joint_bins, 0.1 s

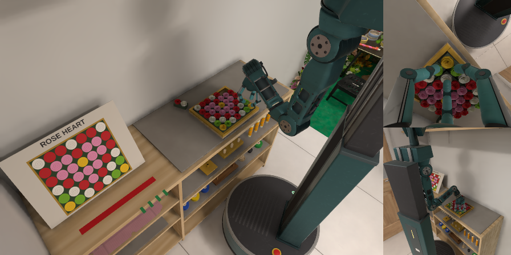R joints 30 -4 120 -35 -95 -125, 302 -200 843, 0 0 -100, 7 100 0, 34, tips 0 -26 152, 22 13 153, -22 13 152. Torso joints 699. Base. Camera 129 765 1731, 29 -58 -76, -89 -45 0

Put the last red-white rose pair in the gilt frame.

117 135 122 127 126 129 62 128 128 128 128 128 128 128 128 128 128 128 128 128
